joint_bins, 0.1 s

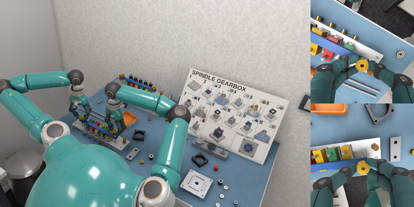R joints 134 19 -70 92 106 -94 -162, 343 148 108, 1 0 -100, -7 -100 0, 16, tips 0 -17 146, 12 16 146, -12 16 147. L joints 125 117 -84 134 -69 91 159, 338 359 90, 0 -1 -100, -43 90 -1, 15, tips 0 18 145, 12 -14 146, -12 -13 146. Torso joints 378. Base. Camera -378 -455 1014, 69 38 -62, 53 -85 7

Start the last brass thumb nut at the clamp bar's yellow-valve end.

127 128 127 129 127 129 129 3 128 128 128 128 128 128 128 128 128 128 128 128 128 128 128 128 0 128 128 128 128 128 128 128 128 128 128 128 128 128
